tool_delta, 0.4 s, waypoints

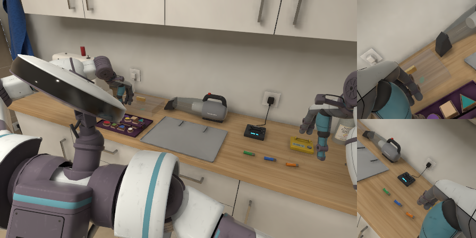R 437 389 596, 0 100 0, 16 0 99, 119, tips 21 -14 152, 30 130 154, 6 130 155. L -276 523 1131, 0 100 0, -38 0 -92, 27, tips 21 -34 153, 34 -82 155, 9 -81 154. Base. Camera 623, 1 48 88, 100 -3 0

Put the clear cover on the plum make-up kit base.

R499500500500500500500 L496328500501500504501t500501500i500500500m500500500 B500500500
